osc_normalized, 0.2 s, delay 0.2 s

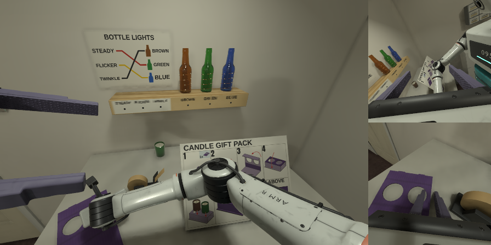R 581 128 817, 64 19 -74, 29 -96 0, 29. L 360 42 1251, 4 -96 -28, -96 3 -26, 128. Base. Camera 155 -33 1361, 82 -32 -47, -36 -93 0

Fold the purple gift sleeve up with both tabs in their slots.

[-0.002, -0.002, 0.069, 0.000, 0.000, 0.000, 0.38, 0.000, 0.000, 0.000, 0.000, 0.000, 0.000, -1.00, 0.000, 0.000, 0.000]
